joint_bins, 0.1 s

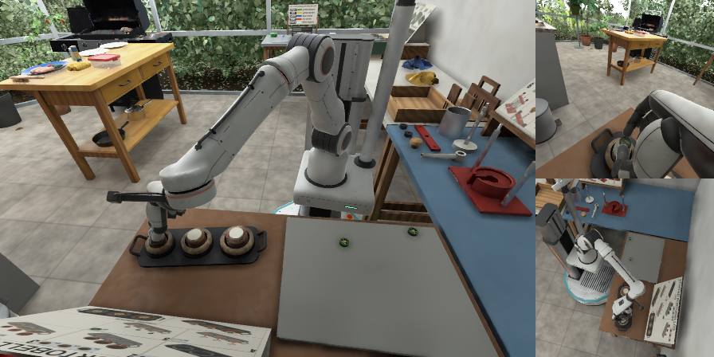R joints 24 26 87 -72 89 119, 560 -418 74, 24 -34 -91, -81 -59 1, 8, tips 24 45 155, 25 83 157, 9 64 89, -14 61 80, -31 59 72. Torso joints 340. Camera 890 -6 580, -75 -22 -63, -25 97 -3

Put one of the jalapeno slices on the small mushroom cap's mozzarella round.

128 128 128 128 128 128 0 128 128 128 128 128 128 128 128 128 128 128 128 128 128 128 128
